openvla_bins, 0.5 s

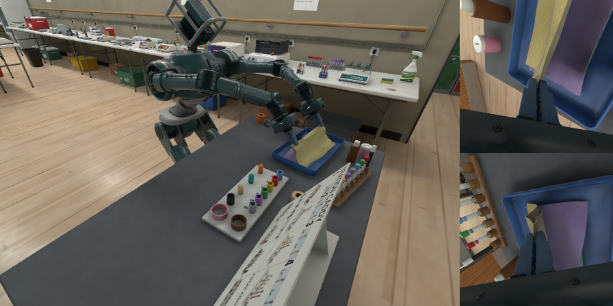R 285 -43 1007, 47 88 7, -58 24 78, 2. L 459 -143 1163, 47 88 6, -57 25 78, 3. Base. Camera 1333, 1 -84 -55

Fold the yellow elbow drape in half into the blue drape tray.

129 100 106 128 128 128 6 129 100 106 128 128 128 11 128 128 128
